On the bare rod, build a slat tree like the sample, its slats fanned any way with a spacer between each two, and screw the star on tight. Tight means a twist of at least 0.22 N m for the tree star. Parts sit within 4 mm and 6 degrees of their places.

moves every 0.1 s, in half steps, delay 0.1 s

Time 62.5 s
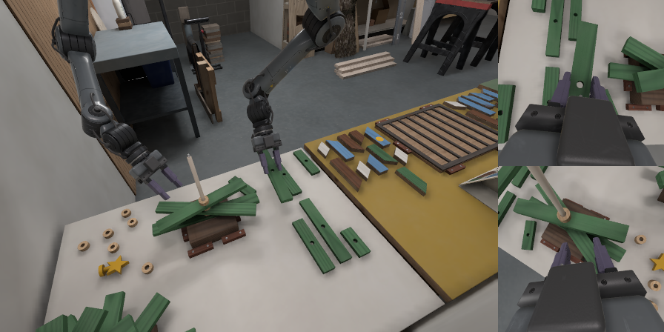C545 R426641357555576466447500415046e357552441 L509646385516573433403500476039e554546437

R404544495508522510500 L456406472498532499500
R407548490508522510500 L451410466498532501500
R409550490510520511500 L443414464498534501500
R412552487508520510500 L438418463498536499500
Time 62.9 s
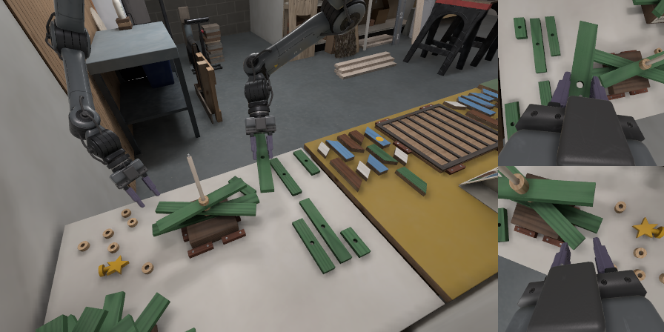C545 R405651356543582463434500425046e355551441 L499625379500573431400500500039e565541435

R418552489506518508500 L434422460498534499500
R430546492505514505500 L432424459498534501500
R444536491505508505500 L430426459498532501500
R464526495503504503500 L430430459500532500500
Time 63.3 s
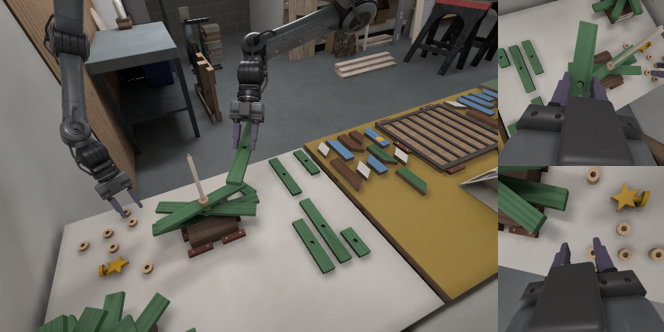C545 R389662354534586462425500433046e356553436 L485608371482572433404500526039e567542430

R478514496 L428432458500530500500e481530476
R490506499 L426438458498528499500
L424446457499524502500
L428462458499520502500
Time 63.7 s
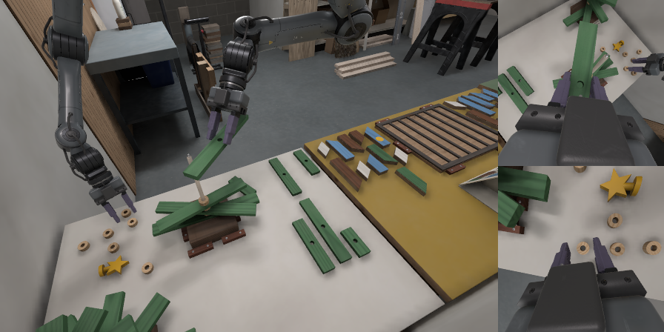C545 R384665353533587462425500434046e357553435 L468594362468572439412500547039e560550426

L436482462500516500500
L446502469500508500500
L459514475
L477518486
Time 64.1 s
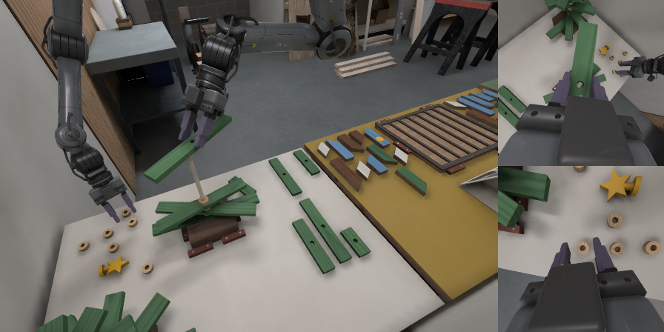C545 R384665353533587462425500434046e357553435 L455591354462572442416500555039e548557423

L491518494
L498510499
L500502500
hold
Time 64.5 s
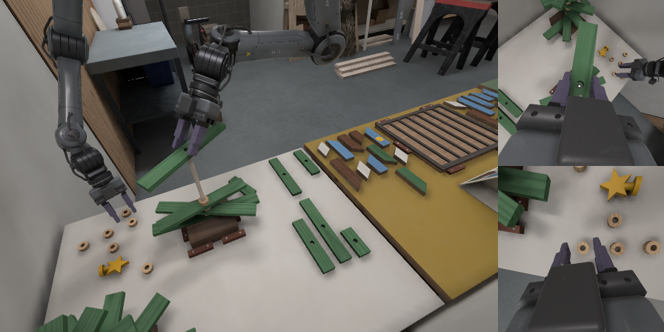C545 R385665353533587462425500434046e357553435 L453594352462572442416500555039e548558421

L500500500
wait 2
L499502502
L499508502
L500510500
L501510498
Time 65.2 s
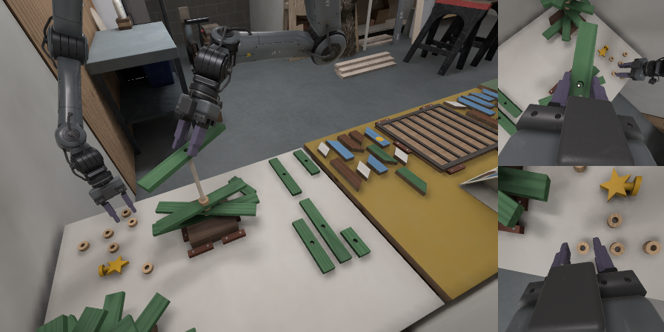C545 R384665353533587462425500434046e357553435 L453596353462572442416500555039e548558421

L500510500
L500512500
L500512500
L500508500
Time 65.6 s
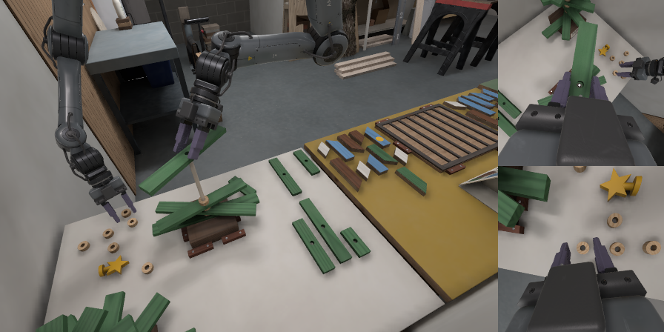C545 R385665353533587462425500434046e357553435 L453598353462572442416500555039e549558420

hold
hold
R500502500 L500500500500502500500
R501508498495500497500 L500508500500506500500
R502516499490500491500 L500518500500512500500
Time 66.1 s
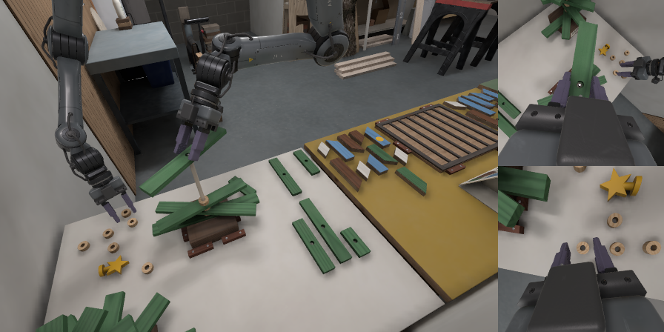C545 R384665353533586462425500434046e357553434 L453599353461572442417500556039e551558419

R502522499487500488500 L498534499500520500500
R501524498481500485500 L498546501499528502500
R501524498481500485500 L498556501499534502500
R500520500487500488500 L498560501500536500500
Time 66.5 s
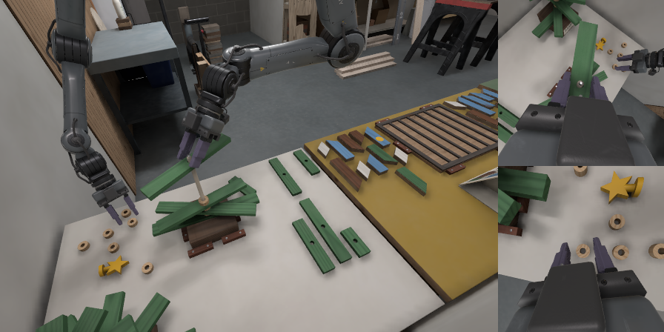C545 R385670353542578452425500434046e361556431 L452607353452572449428500569039e562556407

R500518500492500492500 L498560501500538500500
R498520499495500497500 L498558501500538500500
R498518499 L498558501502536501500
R498512499500500500460 L498560501502536501500e510494439
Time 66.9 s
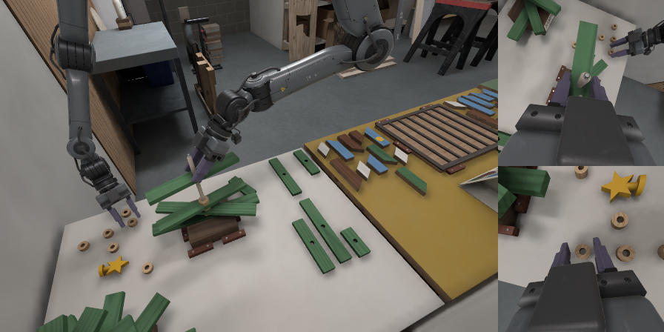C545 R385674353546572448425500434046e365558426 L452621353440572464449501586039e568554394

R498508499500500500460 L498558501500536500500e501498440
R500504500500500500460 L499558502500536500500
R500502500 L497554503501534502500
R498500501500500500461 L498548501502530501500
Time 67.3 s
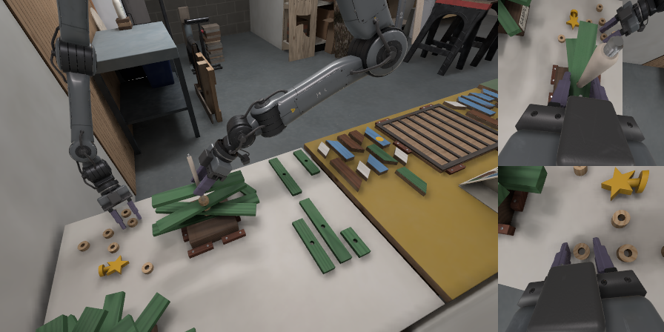C545 R385676353546572448425500434031e365558425 L452634354433572481474500597039e567554383

R500500500 L499538502500524500500
L499528502500518500500
L499518502500512500500
L500512500500508500513
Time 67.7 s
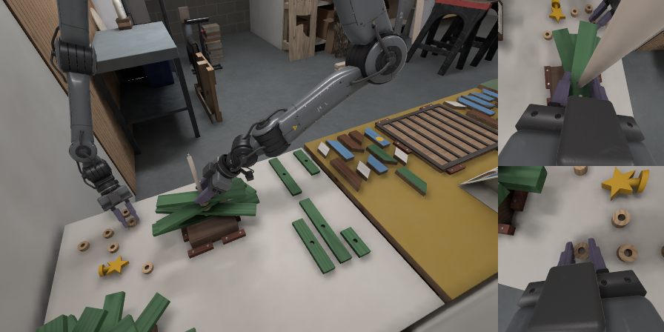C545 R385676353546572448425500434029e365558425 L452641354431572493490500600039e564555377

hold
hold
hold
hold
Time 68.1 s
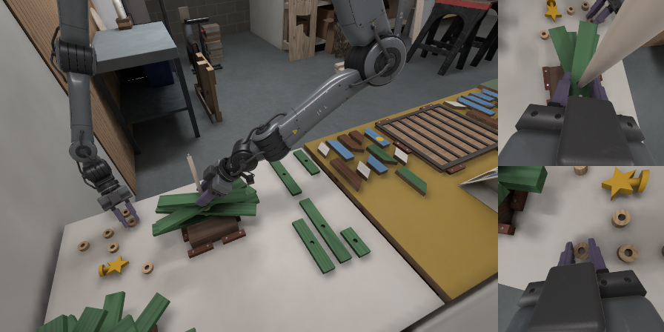C545 R385676353546572448425500434029e366558425 L452642354430572495493500600041e564555377

hold
hold
hold
R500488500 L514488502
R502472501 L532476502
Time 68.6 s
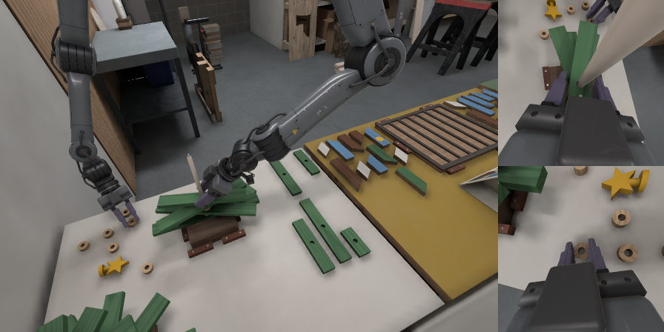C545 R385676353546572448425500434029e365558426 L452642354430572495493500600052e565554377

R510450501 L562464502501494498500
R519430499500498500500 L581456499501488498500
R531414500500494500500 L588462497501478498500
R541406501499492498500 L583470493501468496500
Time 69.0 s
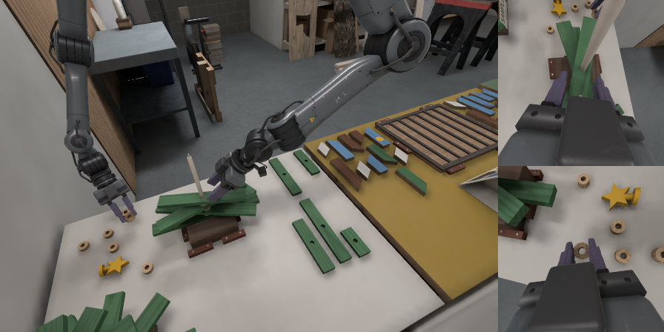C545 R388663353546573449426500433029e358553439 L467634354432573491486500599052e580544380

R547406502499490498500 L576480493501462496500
R552410499500488500500 L571486490501462496500
R558412499500486500500e469472515 L569490489502462494500
R561412498499486498500 L567494489502462494500
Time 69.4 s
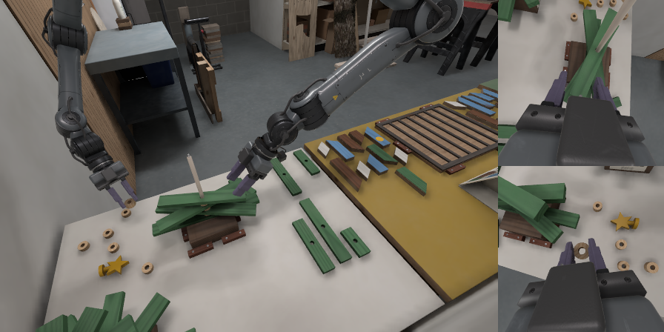C545 R399642353550573452431499428029e351546446 L483629353439575474460499592052e589535386

R562414502501486498500 L562498492501462496500
R564416502501486498500 L562500492501462496500
R565418499500486500500 L561502489501462496500
R565418499500486500500 L558504491503462497500
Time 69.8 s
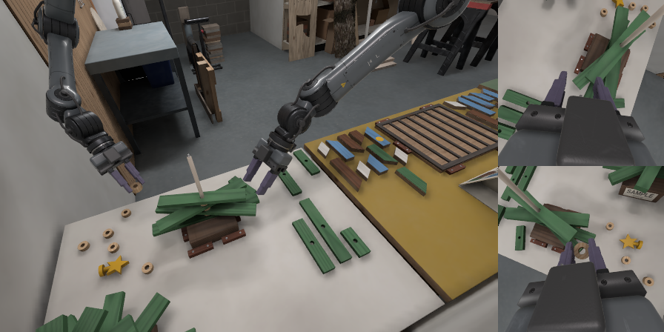C545 R412623353555572458439500421029e347543446 L497629350452577459435500576052e592530392

R568418500501486498500 L558510491503462497500
R568420500501488498500 L556514490503462497500
R571422498500488500500 L556516492505462497500e497502520
R572426501500486500500 L556520492505462497500e495504517
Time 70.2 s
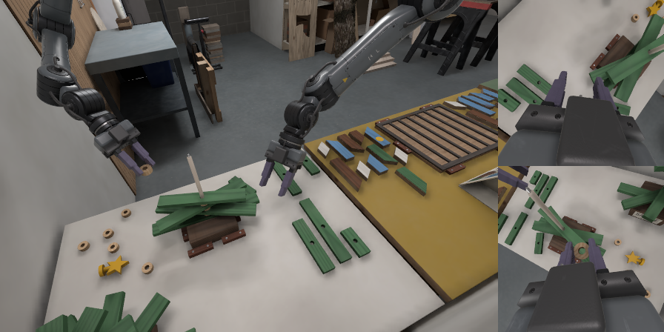C545 R427605353559572463447500415029e347544441 L510631349467580449416499554052e593529397

R575432499500488500500 L554524492503462497500
R575440499500490500500 L551528495505462497500
R572460501501492498500 L551530495505464497500
R568482500501494498500 L554532492505464497500
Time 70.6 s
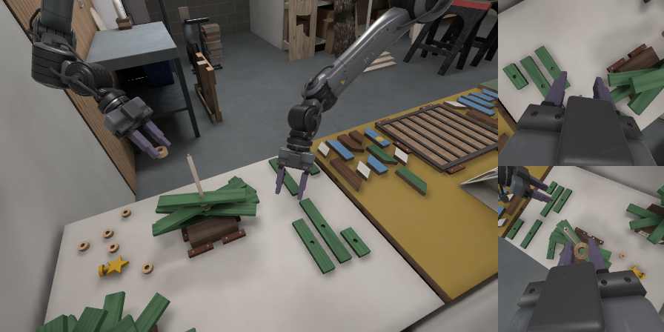C545 R444591353561572468454500411029e352550430 L522637347484582445404500528052e590532402

R560502501500496500500 L551536495504462499500
R548516500 L551540495504462499500
R527520499500498500500 L549544494506462500500
R511516499 L549548494506462500500
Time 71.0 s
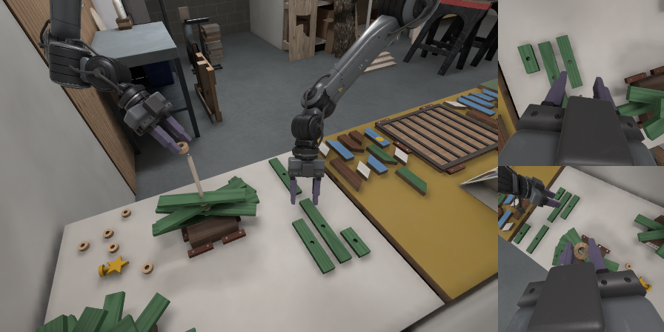C545 R456592353563572470457500410029e360555427 L534645346500584446400500500052e586536407

R502510501 L551554495504464499500
L551556495504464501500
L547556496504468501500
L541550494504474501500e474526495
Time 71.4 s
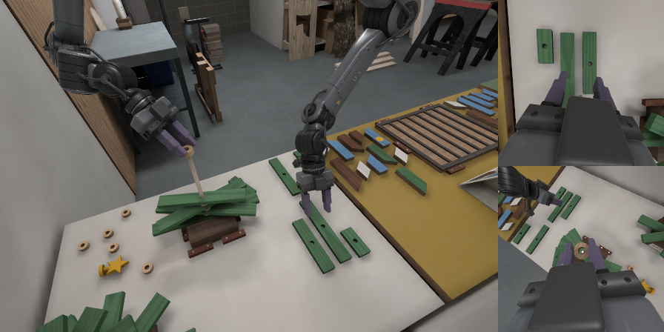C545 R456594353563572470457500410029e360556428 L545657344514586451404500472052e578543409

L530538498502486501500
L519524499
L508512500
hold
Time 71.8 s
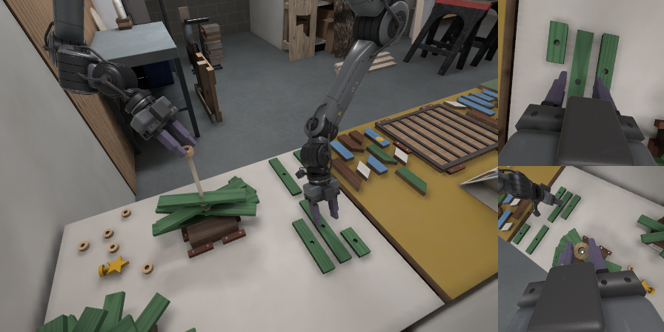C545 R456594353563572470457500410029e360556428 L551665344518586453407500463052e576546408

hold
hold
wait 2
R500502500
R500506500
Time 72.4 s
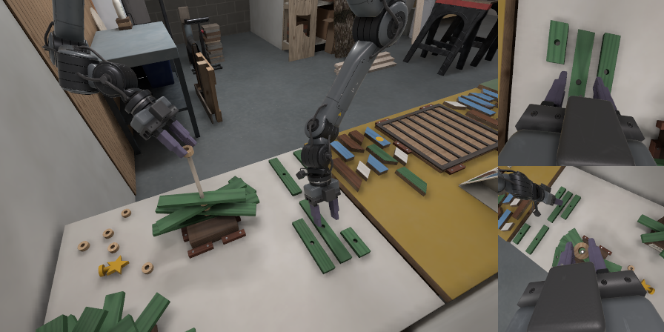C545 R456594353563572470457500410029e360556428 L551665344518587453407500464052e576546408

R499510502
R499512502
R500512500
R500510500
